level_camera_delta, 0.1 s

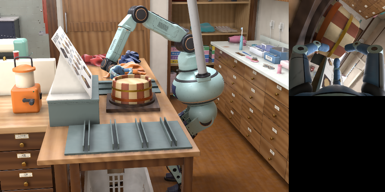R -107 529 1979, 41 9 -91, 4 -100 -8, 43, tips 0 -30 132, 26 15 133, -26 15 133. Base. Camera 633, 0 30 95, 100 0 0

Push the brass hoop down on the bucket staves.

R500501498500500500501t500500500i500500500m500500500 B500500500
